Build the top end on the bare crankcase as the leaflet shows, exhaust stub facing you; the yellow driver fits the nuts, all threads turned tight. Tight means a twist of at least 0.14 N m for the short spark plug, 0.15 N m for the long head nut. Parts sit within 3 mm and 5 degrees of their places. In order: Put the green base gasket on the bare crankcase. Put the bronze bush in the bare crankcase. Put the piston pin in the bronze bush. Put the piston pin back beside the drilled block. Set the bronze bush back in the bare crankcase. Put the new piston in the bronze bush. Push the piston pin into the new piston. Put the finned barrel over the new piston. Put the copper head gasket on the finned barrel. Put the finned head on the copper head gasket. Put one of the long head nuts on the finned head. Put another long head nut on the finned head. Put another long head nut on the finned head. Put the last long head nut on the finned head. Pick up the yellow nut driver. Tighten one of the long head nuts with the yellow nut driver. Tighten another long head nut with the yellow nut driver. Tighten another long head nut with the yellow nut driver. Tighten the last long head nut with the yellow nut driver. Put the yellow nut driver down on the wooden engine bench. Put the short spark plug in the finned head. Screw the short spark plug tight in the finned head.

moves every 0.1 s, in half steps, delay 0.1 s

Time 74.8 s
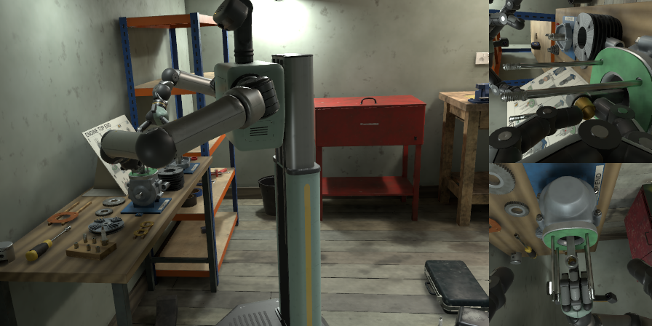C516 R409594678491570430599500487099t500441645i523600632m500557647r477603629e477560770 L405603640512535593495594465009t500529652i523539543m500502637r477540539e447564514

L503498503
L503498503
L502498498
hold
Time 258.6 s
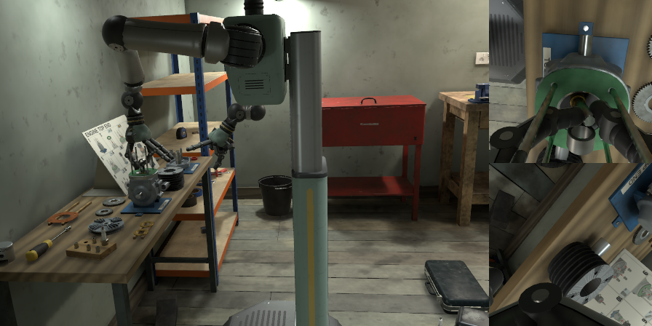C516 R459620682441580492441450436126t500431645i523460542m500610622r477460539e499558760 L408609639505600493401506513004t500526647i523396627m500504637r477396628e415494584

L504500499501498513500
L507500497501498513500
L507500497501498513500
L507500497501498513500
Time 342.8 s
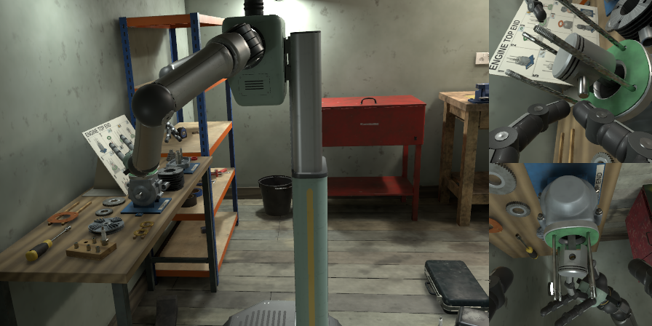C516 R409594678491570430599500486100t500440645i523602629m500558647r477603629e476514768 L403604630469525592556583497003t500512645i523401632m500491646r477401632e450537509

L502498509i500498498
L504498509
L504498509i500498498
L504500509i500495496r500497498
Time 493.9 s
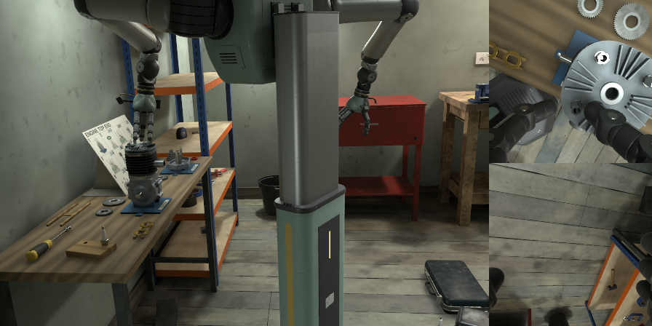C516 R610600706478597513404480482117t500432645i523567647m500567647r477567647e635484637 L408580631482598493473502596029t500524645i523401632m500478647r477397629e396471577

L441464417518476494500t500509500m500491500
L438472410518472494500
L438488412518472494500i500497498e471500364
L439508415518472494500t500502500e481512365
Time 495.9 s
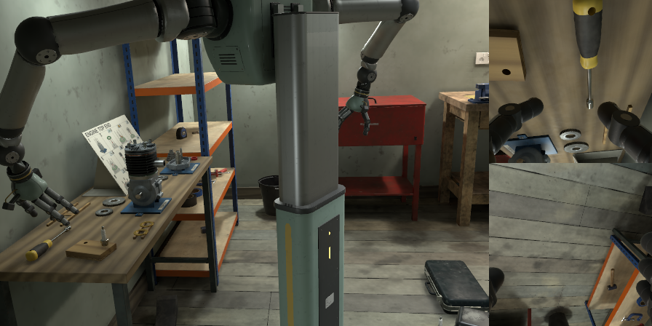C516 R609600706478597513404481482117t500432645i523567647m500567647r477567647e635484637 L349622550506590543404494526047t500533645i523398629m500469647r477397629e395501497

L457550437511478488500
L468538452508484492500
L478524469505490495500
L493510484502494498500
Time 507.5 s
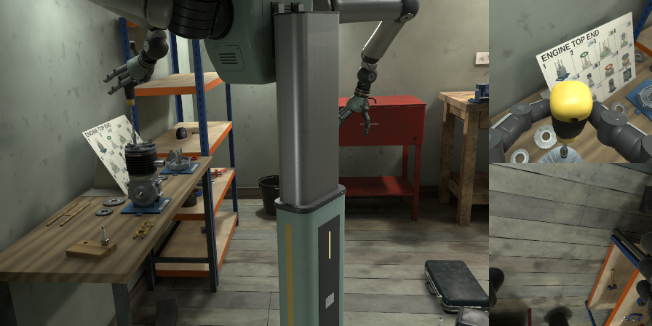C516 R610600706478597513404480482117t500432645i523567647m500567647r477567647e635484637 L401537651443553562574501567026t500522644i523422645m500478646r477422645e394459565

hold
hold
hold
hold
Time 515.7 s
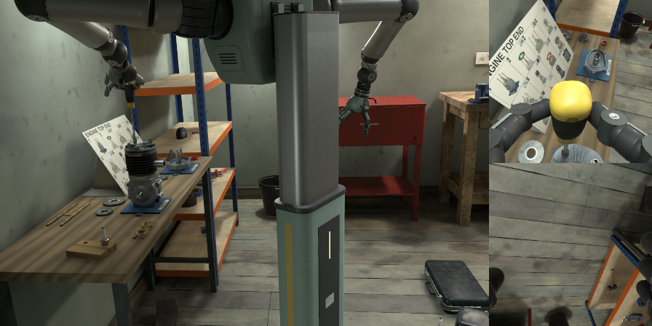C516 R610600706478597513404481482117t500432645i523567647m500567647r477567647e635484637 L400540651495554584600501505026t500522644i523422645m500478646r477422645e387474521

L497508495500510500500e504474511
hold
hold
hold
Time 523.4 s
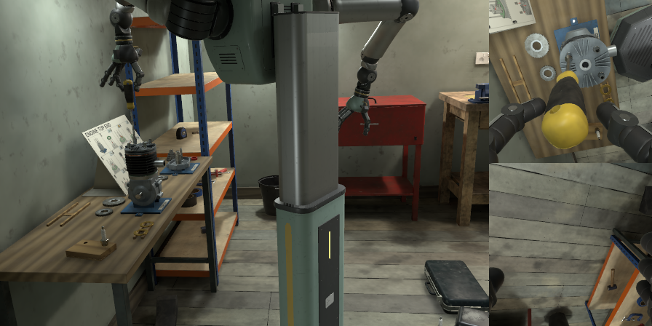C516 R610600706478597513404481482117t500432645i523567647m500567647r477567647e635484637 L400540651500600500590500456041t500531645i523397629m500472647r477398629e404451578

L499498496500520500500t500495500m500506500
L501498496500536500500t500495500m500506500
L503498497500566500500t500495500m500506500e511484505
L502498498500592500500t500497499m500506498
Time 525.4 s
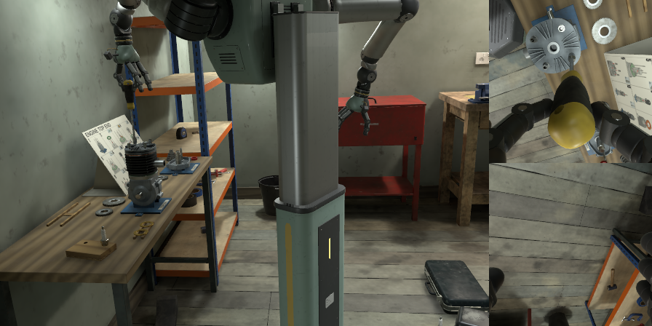C516 R609600706478597513404481482117t500432645i523567647m500567647r477567647e635484637 L399541651500600500427500569027t500524644i523420644m500479646r477422645e410442579

L501498496500608500500e502500502
L501498496500608500500e496508501
L499498496500608500500
L501498496502608502500e503498503
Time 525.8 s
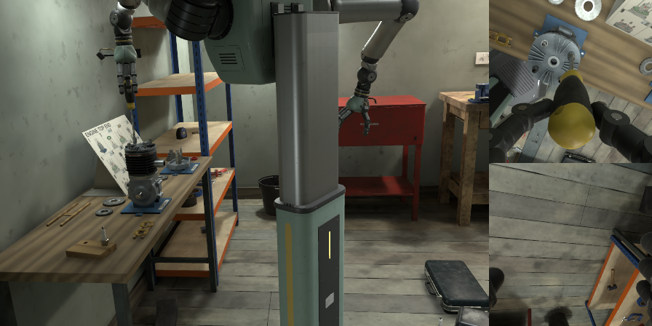C516 R610600706478597513404481482117t500432645i523567647m500567647r477567647e635484637 L399541651500600500500500600027t500524644i523422645m500479646r477422645e410442579

L503498497502608502500e496506501
L501498496500608500500
L499498496500608500500e503500505
L501498496500606500500
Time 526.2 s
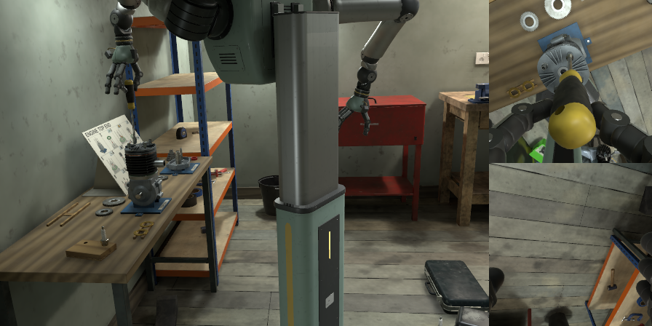C516 R609600706478597513404481482117t500432645i523567647m500567647r477567647e635484637 L399541651500600500573500569027t500524644i523422645m500479646r477422645e410442579

L500498498500608500500
L502498498500608500500
L503498497500608500500
L501498496500602500500
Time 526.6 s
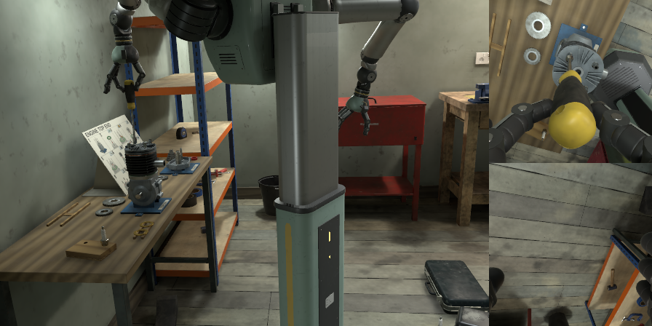C516 R609600706478597513404481482117t500432645i523567647m500567647r477567647e635484637 L399541651500600500600500495027t500524644i523422645m500479646r477422645e414437581

L499498494500562500500
L499498496502522500500
hold
L501498496
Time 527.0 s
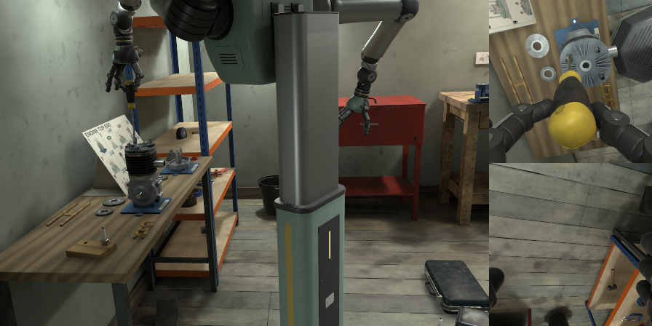C516 R610600706478597513404481482117t500432645i523567647m500567647r477567647e635484637 L399541651499600500590501457027t500524644i523422645m500479646r477422645e416435580

Lt500484495m500525490
Lt500495499m500509498
L501498496498498498500t500501500m500500501
Lm500499500
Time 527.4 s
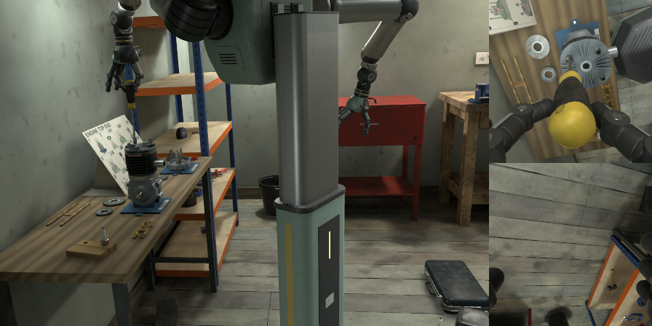C516 R610600706478597513404481482117t500432645i523567647m500567647r477567647e635484637 L400541651500600500591500458029t500525645i523422645m500478647r477422645e416436581

L501500496500498500500t500500499
L501500496500496500500t500500499m500500499
L499498496500490500500t500503500m500498500
L498498498500478500500t500507500i500492496m500492499r500492496
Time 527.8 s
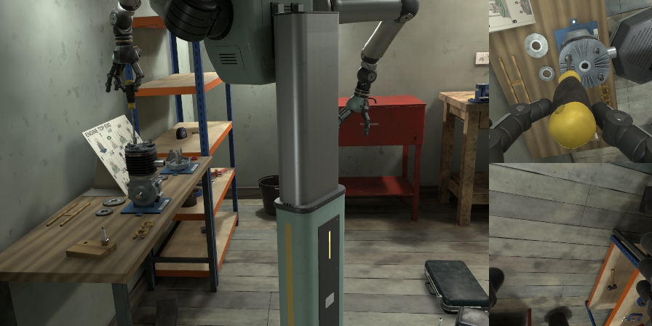C516 R609600706478597513404481482117t500432645i523567647m500567647r477567647e635484637 L399541651500600500592500462033t500527644i523422645m500477647r477422645e416436581

L500498498500466500500t500508500i500486493m500491499r500486492
L501498496500446500500t500505501i500486492m500494500r500486492
L501498496500424500500t500501500i500487491m500498500r500487491
L499500496500402498500i500488491r500488491
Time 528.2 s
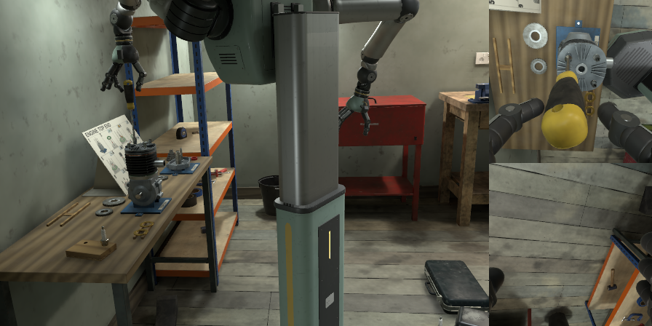C516 R610600706478597513404481482117t500432645i523567647m500567647r477567647e635484637 L400541651500600499600500501046t500533645i523408637m500469646r477407637e413438580

L499498496500390498500t500499500r500491493e468536495
L499500496500384500500i500494496r500494495
L499500496500382500500i500497498
L501498496500384500500
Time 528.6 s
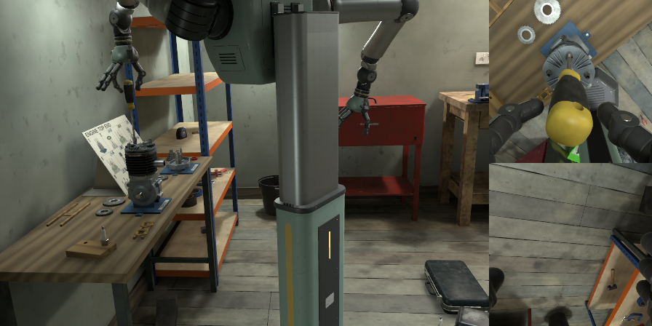C516 R609600706478597513404481482117t500432645i523567647m500567647r477567647e635484637 L399541651501600500565500576046t500532645i523398629m500469646r477398630e407446579

L503498497500386500500r500499499e491518504
L501498496498386500500
L501500496498386500500
L501500496500386500500e496512501
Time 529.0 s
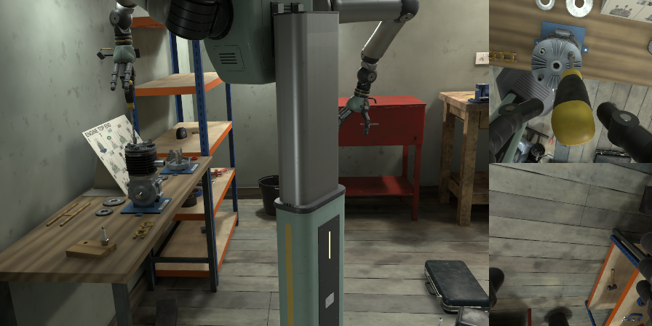C516 R610600706478597513404480482117t500432645i523567647m500567647r477567647e635484637 L400541651500600500484500599045t500532645i523398629m500469646r477398629e404450579

L499500496500386500500e502498500
L499496496500386500500e503496503
L501498496500388500500e502502502
L503498497500388500500e502500500
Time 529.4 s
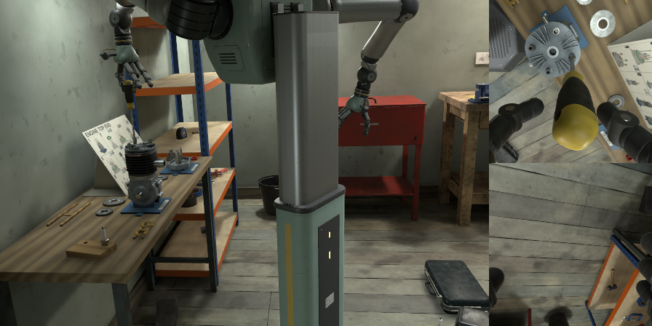C516 R610600706478597513404481482117t500432645i523567647m500567647r477567647e635484637 L399541651500600500415500552045t500532645i523398629m500469646r477398629e404450579

L501498496500390498500e500504502
L499498496500388498500e502500502
L499500496500388500500e503498503
L501498496500388500500e503498505
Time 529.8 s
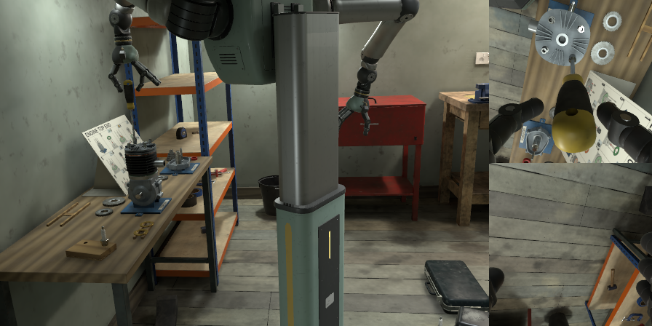C516 R609600706478597513404481482117t500432645i523567647m500567647r477567647e635484637 L399541651500600500404500471045t500532645i523398629m500469646r477398629e404450578

L503498497500388500500e501500504
L501498496500388498500e499504504
L501500496500386498500e502502502
L499500496500388500500e500504502
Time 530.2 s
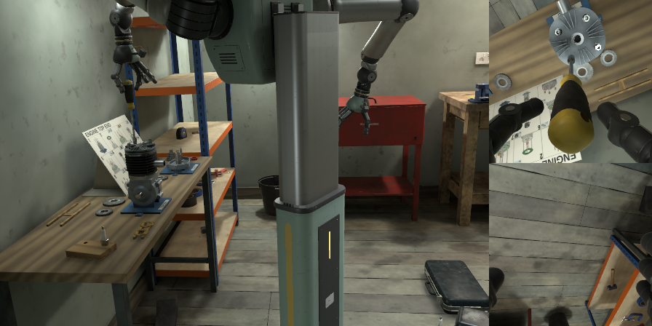C516 R610600706478597513404481482117t500432645i523567647m500567647r477567647e635484637 L400541651501600500458500409045t500532645i523398629m500469646r477398629e404450578

L499498496500388500500e501500504
L501498496500386500500e503498503
L501498496500386500500e503500503
L501498496500388498500
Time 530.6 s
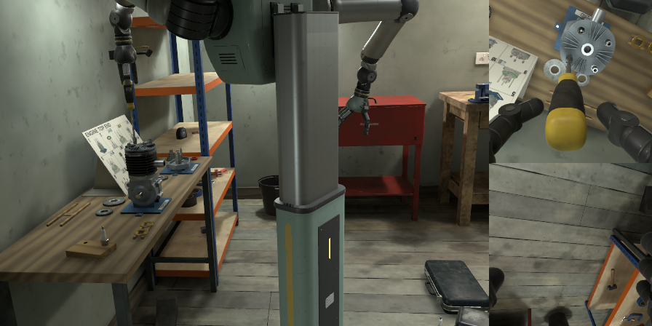C516 R609600706478597513404481482117t500432645i523567647m500567647r477567647e635484637 L399541651500600500541500409045t500532645i523398629m500469646r477398629e404450579

L501498496500386498500e491516502
L499500496500394500500e499504504
L498498498500436500500
hold
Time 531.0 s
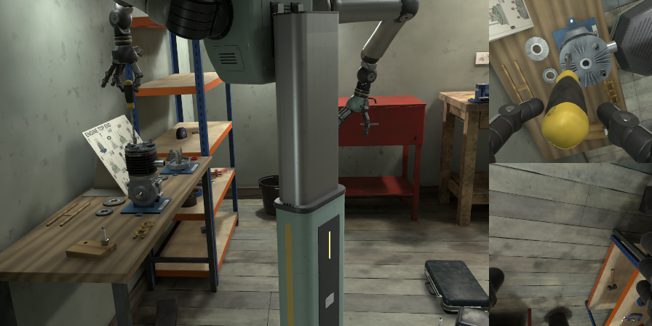C516 R609600706478597513404481482117t500432645i523567647m500567647r477567647e635484637 L399541651500600500590499457045t500532645i523398629m500469646r477398629e403452579

L503498497
hold
Lt500498500m500502500
L498500498t500495500m500504500
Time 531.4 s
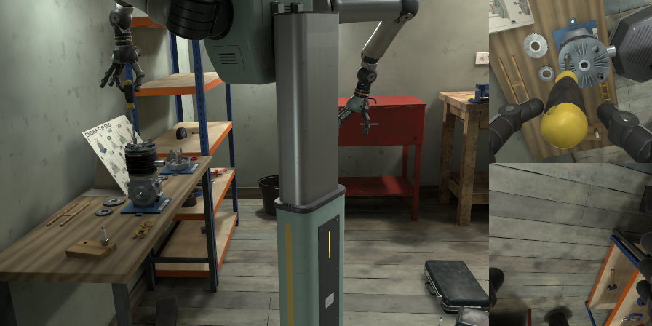C516 R610600706478597513404481482117t500432645i523567647m500567647r477567647e635484637 L400541651501600500590499457045t500532645i523398629m500469646r477398629e403452578

Lm500504500
Lt500495500m500504500
L501498496500502500500t500496500m500504500
L501498496500506500500t500496500m500504500
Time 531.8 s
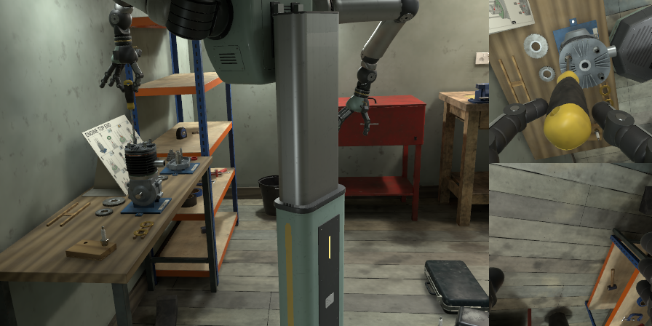C516 R609600706478597513404481482117t500432645i523567647m500567647r477567647e635484637 L399541651501600500590499457035t500527645i523398629m500474646r477398629e403452579

L499498496500510500500t500496500m500504500
L499498496502522500500t500496500m500504500
L501498496502538500500t500496499m500506498
L501498496500568502500t500489497i500503502m500518494r500505504e515480505
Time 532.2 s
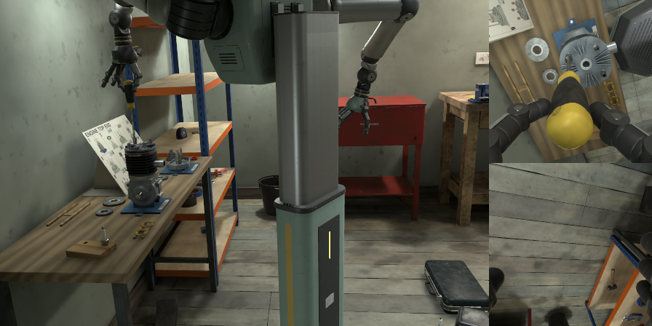C516 R609600706478597513404481482117t500432645i523567647m500567647r477567647e635484637 L399541651501600500581500442031t500524645i523398629m500476647r477398629e403452578

L500498498500594502500t500482493i500506505m500529488r500506505
L500498498500606500500t500480492i500506505m500530487r500506505
L501498496500608500500t500479492i500506505m500531487r500506505e518474504
L501498496502608500500i500506505r500506505
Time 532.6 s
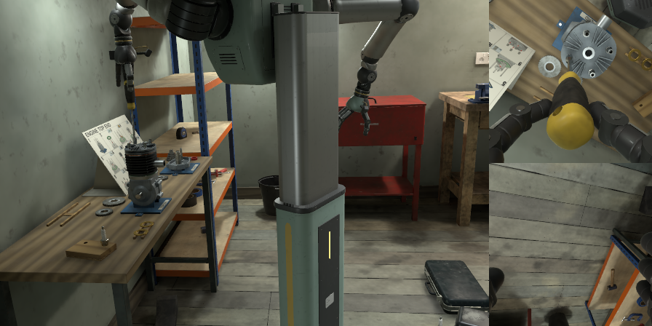C516 R610600706478597513404481482117t500432645i523567647m500567647r477567647e635484637 L399541651500600500519499402027t500523644i523404635m500478646r477404635e407446579

L501496496502606500500i500507505r500507505
L501498496500608500500i500507505m500531486r500507504
L499498496500610500500r500507504e509492506
L501498496500608500500i500504502r500507504e502500502
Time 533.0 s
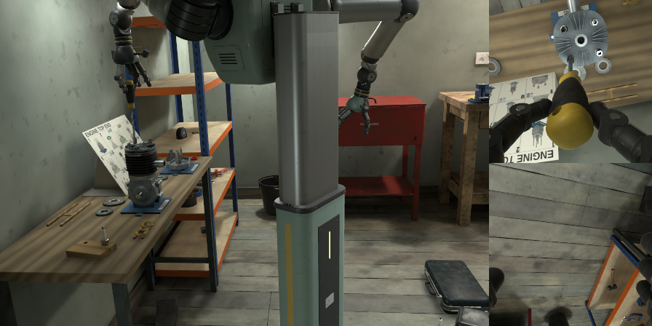C516 R610600706478597513404481482117t500432645i523567647m500567647r477567647e635484637 L399541651501600500442500419027t500523644i523411640m500478646r477413640e410442580

L500498498502606500500i500502501r500507504e498504502
L500498498502606500500e502502502
L501498496500608500500i500504502r500504502e503500503
L501498496500608500500e501502504
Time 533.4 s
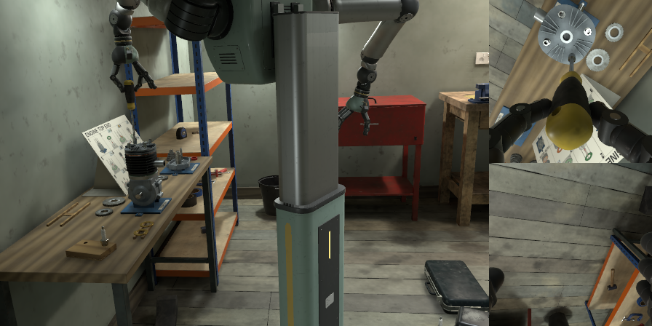C516 R609600706478597513404481482117t500432645i523567647m500567647r477567647e635484637 L399541651501600500401501486027t500523644i523414642m500478646r477419644e410443579

L501498496502608500500r500503501e502500502
L501498496502608500500i500503501e502500502
L501498496500608502500e499506504
L501498496500606500500i500503501
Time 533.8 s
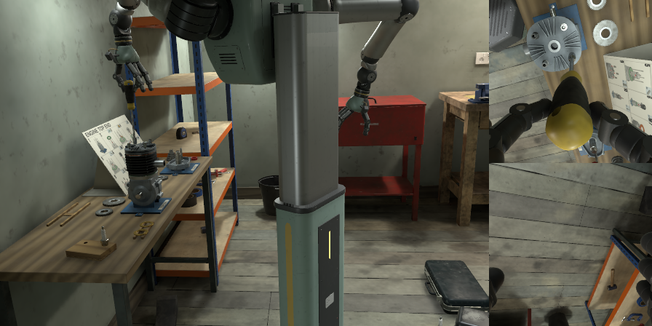C516 R609600706478597513404481482117t500432645i523567647m500567647r477567647e635484637 L399541651500600500422500562027t500523644i523419644m500478646r477422645e409443579

L501498496500608500500i500503501e503498503
L501498496502608500500e498504502
L501498496502608500500e500502502
L501498496500608500500e503500505
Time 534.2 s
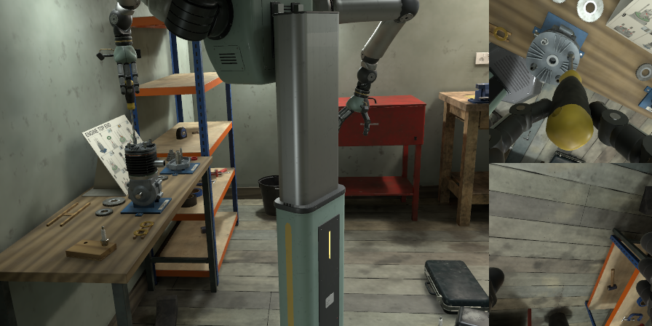C516 R610600706478597513404481482117t500432645i523567647m500567647r477567647e635484637 L399541651500600500492500600027t500523644i523422645m500478646r477422645e409442579

L501498496500608500500e501502504
L500498498500606500500e502502502
L499498496502608502500e503498503
L501498496502608500500e500502502
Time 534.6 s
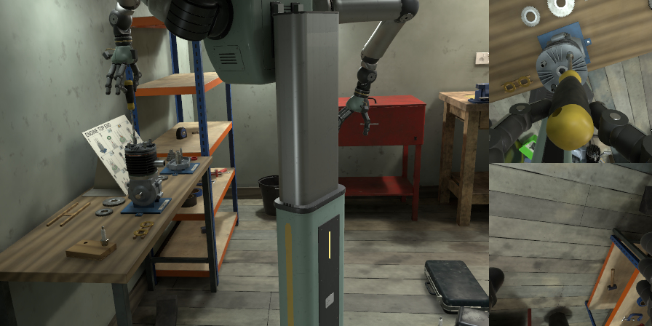C516 R609600706478597513404481482117t500432645i523567647m500567647r477567647e635484637 L399541651500600500567500574027t500523644i523422645m500478646r477422645e410442580

L501498496500608500500
L501498496500608500500
L500498498502608500500
L501498496502604500500
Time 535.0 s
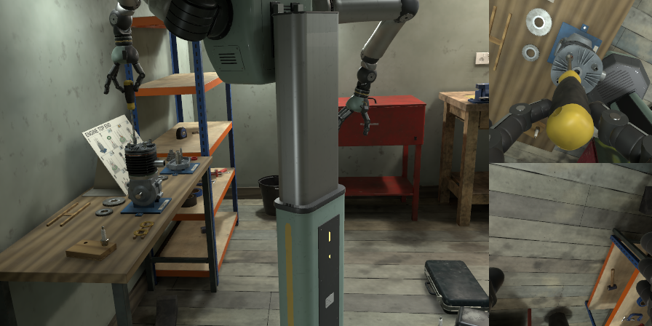C516 R609600706478597513404481482117t500432645i523567647m500567647r477567647e635484637 L399541651500600500600500502027t500523644i523422645m500478646r477422645e413439580

L501498496500596500500
L501498496500558500500e525482510
L501498496500522500500
L501498496
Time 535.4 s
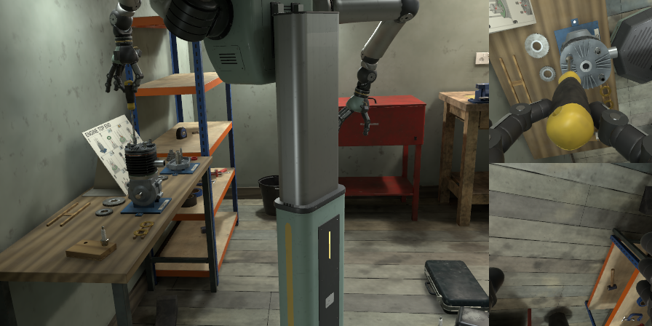C516 R609600706478597513404481482117t500432645i523567647m500567647r477567647e635484637 L399541651500600500590500457027t500523644i523422645m500478646r477422645e417435581

hold
Lt500484495m500524491
L501498496502498498500t500495499m500509498
Lt500501500m500500501
Lm500499500
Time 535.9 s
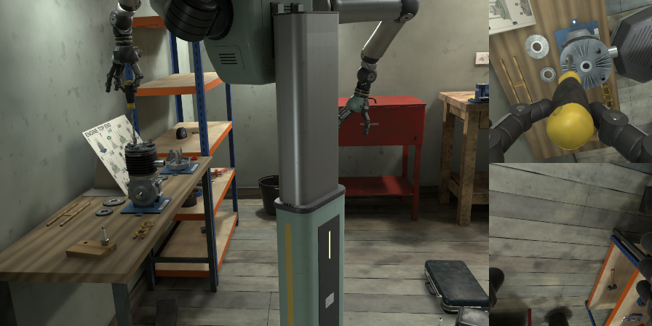C516 R609600706478597513404481482117t500432645i523567647m500567647r477567647e635484637 L399541652500600501591500458029t500524645i523422645m500477647r477422645e416435581

L499500496500498500500t500500499
L499500496500494500500t500500499m500500499
L501498496500490500500t500503500m500498500
L501498496500480500500t500507500i500492496m500493500r500492496
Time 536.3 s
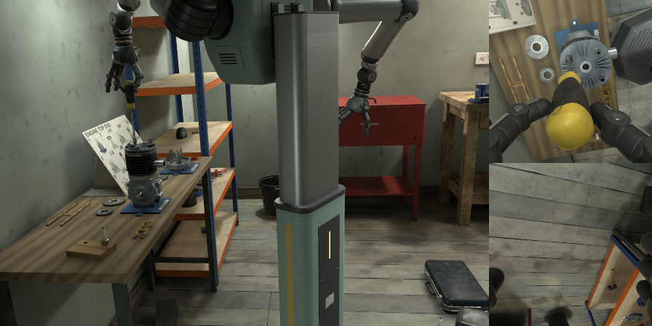C516 R610600706478597513404481482117t500432645i523567647m500567647r477567647e635484637 L399541651500600500592500461032t500525644i523422645m500475647r477422645e416436581

L501498496500466500500t500507500i500487493r500486492
L499498496500444500500i500486492r500486492
L499498496500424498500i500487492m500499500r500487491
L500500498500404498500i500489493r500490493e470532495
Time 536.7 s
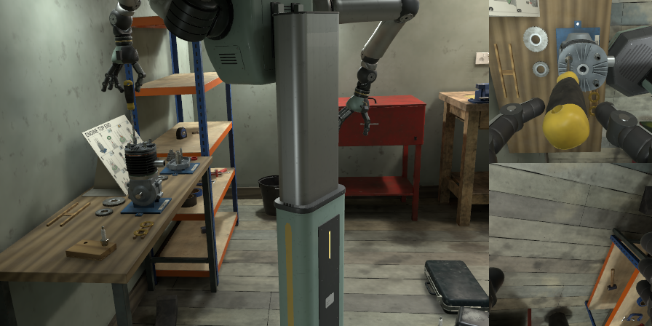C516 R610600706478597513404481482117t500432645i523567647m500567647r477567647e635484637 L399541651500600500600500493045t500532644i523409638m500469647r477409638e413438580

L500498498500390500500i500491493r500492494
L499500496500382500500r500494496
L501500494500384498500i500497497r500496497
L501498496500386498500i500496496
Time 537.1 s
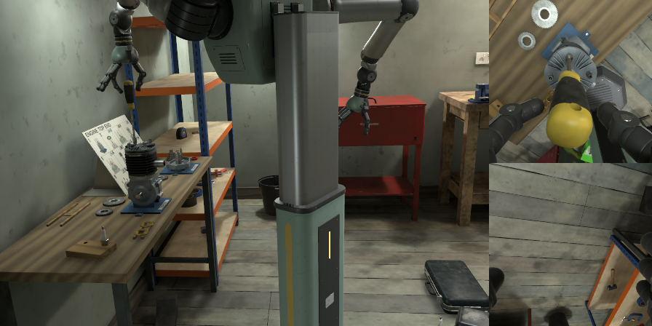C516 R609600706478597513404481482117t500432645i523567647m500567647r477567647e635484637 L399541651500600501573500569045t500532644i523401632m500470647r477399630e407445578

L501498496498388498500r500499499
L501498496498386498500i500497498e491522504
L499498496500384500500
L501498496500384500500i500497497e493516503
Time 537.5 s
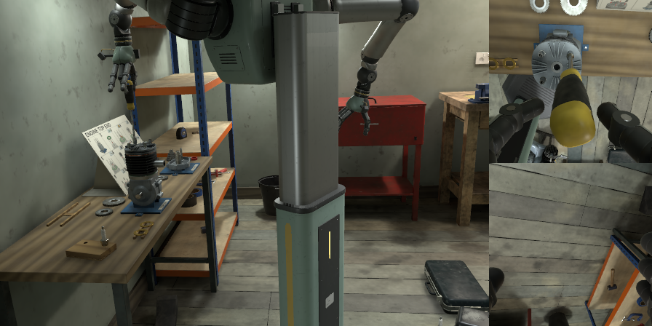C516 R609600706478597513404481482117t500432645i523567647m500567647r477567647e635484637 L399541651501600501495499600045t500532644i523399631m500470647r477399630e404450578

L501500496500386498500r500498498e501502504
L500498498500388498500i500499499e503500505
L501498496498388498500e503500505
L501500496498388498500e501502504
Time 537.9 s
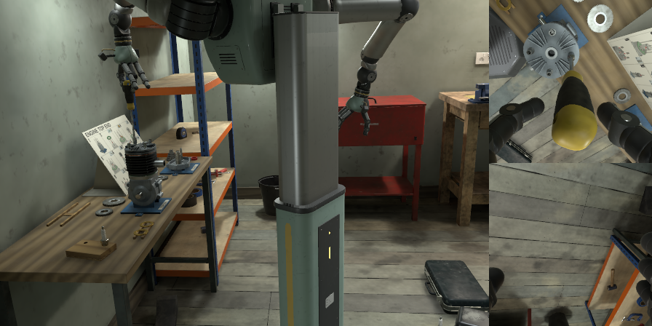C516 R609600706478597513404481482117t500432645i523567647m500567647r477567647e635484637 L399541651501600501421500561045t500532644i523397629m500470647r477399631e404451578

L501498496500390500500e501500504
L501498496500388500500e502500502
L499498496500388498500e501502504
L499498496500388498500e503498505
